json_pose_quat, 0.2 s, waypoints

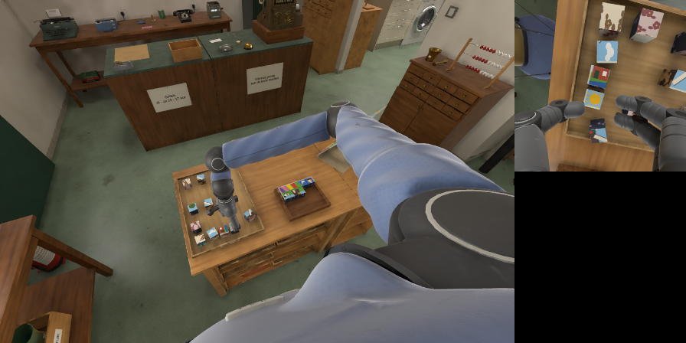R 569 -139 93, 0 0 -100, 100 6 0, 44, tips 0 -34 159, 15 32 160, -15 33 160. Base. Head -28 50. Camera 125 -43 958, 56 -30 -77, -47 -88 0
{"arm": {"position": [0.569, -0.139, 0.093], "rotation": [0.001, 0.685, 0.728, 0.000], "gripper": 0.044, "thumb": [0.000, -0.034, 0.159], "index": [0.015, 0.032, 0.160], "middle": [-0.015, 0.033, 0.160]}, "base": [0.000, 0.000, 0.000], "head": [-0.488, 0.874]}

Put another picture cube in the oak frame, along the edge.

{"arm": {"position": [0.571, -0.083, 0.083], "rotation": [0.000, 0.675, 0.738, -0.001], "index": [0.015, 0.032, 0.159]}, "head": [-0.487, 0.874]}
